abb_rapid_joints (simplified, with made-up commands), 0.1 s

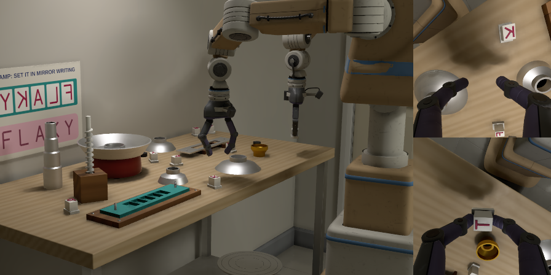R joints 96 24 -119 111 -63 -5 66, 336 -204 867, 0 0 -100, -31 95 0, 21, tips 0 -18 146, 0 19 146. L joints 90 12 -111 72 -69 5 26, 442 172 867, 0 0 -100, 58 81 0, 41, tips 0 29 146, 0 -28 146. Torso joints 544. Base. Camera -299 1769 1280, 43 -88 -21, -90 -44 1
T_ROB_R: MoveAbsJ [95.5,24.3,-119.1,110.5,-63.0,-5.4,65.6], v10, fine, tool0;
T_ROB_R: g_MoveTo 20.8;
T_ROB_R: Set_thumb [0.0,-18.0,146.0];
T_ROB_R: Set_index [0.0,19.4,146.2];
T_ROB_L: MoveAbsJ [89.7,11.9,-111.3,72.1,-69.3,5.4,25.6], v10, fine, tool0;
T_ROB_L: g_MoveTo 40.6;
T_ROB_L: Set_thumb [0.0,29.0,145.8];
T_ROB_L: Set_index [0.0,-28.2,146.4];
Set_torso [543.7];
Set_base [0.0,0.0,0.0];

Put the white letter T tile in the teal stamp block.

T_ROB_R: MoveAbsJ [97.1,20.1,-119.3,110.0,-62.4,-3.5,57.5], v200, fine, tool0;
T_ROB_R: g_MoveTo 6.2;
T_ROB_R: Set_thumb [0.0,-7.7,142.3];
T_ROB_R: Set_index [0.0,4.0,140.7];
T_ROB_L: MoveAbsJ [89.7,12.0,-111.2,72.2,-69.3,5.4,25.6], v10, fine, tool0;
T_ROB_L: g_MoveTo 40.9;
T_ROB_L: Set_thumb [0.0,29.0,146.2];
T_ROB_L: Set_index [0.0,-28.5,146.7];
